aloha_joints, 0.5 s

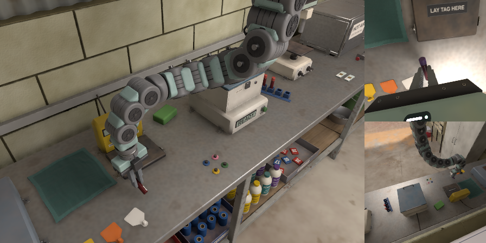R joints -7 4 28 21 58 -34 85, 511 -161 66, -7 5 -100, -99 -11 7, 14. Torso joints 541. Base. Camera 781 421 855, -49 -60 -64, -77 64 0
[-0.117, 0.069, 0.495, 0.362, 1.021, -0.594, 1.487, 0.12, 0.541, 0.000, 0.000, 0.000]

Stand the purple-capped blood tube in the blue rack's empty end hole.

[-0.346, 0.058, 0.533, 0.375, 0.806, -0.621, 1.867, 0.08, 0.540, 0.000, 0.000, 0.000]
